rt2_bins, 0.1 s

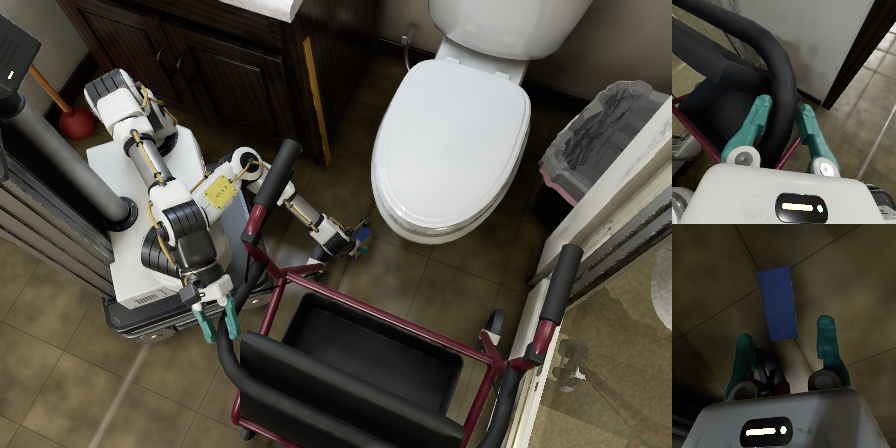R 474 -134 120, 32 20 -93, 56 -83 1, 68. L 143 -426 742, -1 -84 -54, -91 23 -34, 27. Camera 298 -684 1687, 9 37 -93, 94 -33 -4

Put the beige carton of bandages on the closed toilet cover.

0 129 129 126 128 129 126 13 128 128 128 128 128 128 255
